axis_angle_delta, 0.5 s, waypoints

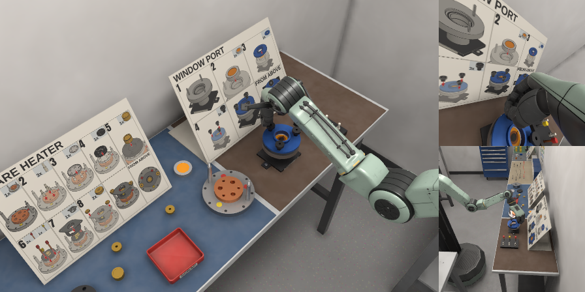R 752 108 989, 1 0 -100, 83 -56 1, 0, tips 29 55 143, 31 66 148, 10 71 150, -14 51 68. Camera 91 686 1899, 55 -34 -76, -53 -85 0

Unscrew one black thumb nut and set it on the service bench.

position: -0.2 -0.2 0.2; rotation: -0.17 -0.55 0.82 0.5; gripper: 0.1; thumb: -0.3 2.6 -1.3; index: -0.4 -1.8 -0.8; middle: -0.4 -2.3 -1.2; ring: 0.0 0.0 0.0
